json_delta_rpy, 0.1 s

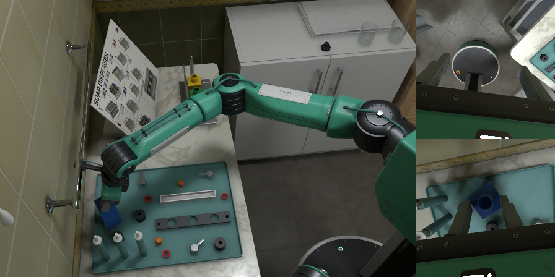R 713 -594 134, 31 -17 -94, -46 -89 1, 46. L 578 -17 360, 0 0 -100, 0 -100 0, 110. Base. Camera 793 47 1175, -34 -50 -79, -83 56 0

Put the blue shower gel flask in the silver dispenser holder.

{"right": {"position": {"x": 0.2, "y": -0.1, "z": -0.3}}}
